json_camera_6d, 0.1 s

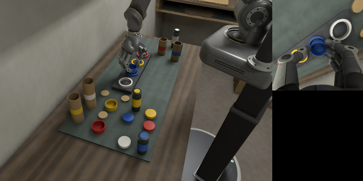R -22 -141 1102, -6 75 66, -83 33 -46, 52, tips 0 -36 176, 30 31 177, 0 39 178, -30 31 177. Base. Camera 720, 5 -74 -67
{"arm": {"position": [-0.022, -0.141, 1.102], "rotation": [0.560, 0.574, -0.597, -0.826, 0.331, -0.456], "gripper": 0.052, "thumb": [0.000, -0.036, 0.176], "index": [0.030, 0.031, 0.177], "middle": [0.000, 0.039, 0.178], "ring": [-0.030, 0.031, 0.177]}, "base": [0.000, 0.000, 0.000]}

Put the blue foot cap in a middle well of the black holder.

{"arm": {"position": [-0.021, -0.140, 1.104], "rotation": [0.561, 0.572, -0.598, -0.825, 0.328, -0.460], "gripper": 0.037, "thumb": [0.000, -0.029, 0.174], "index": [0.030, 0.031, 0.177], "middle": [0.000, 0.029, 0.176], "ring": [-0.030, 0.031, 0.177]}, "base": [0.000, 0.000, 0.000]}
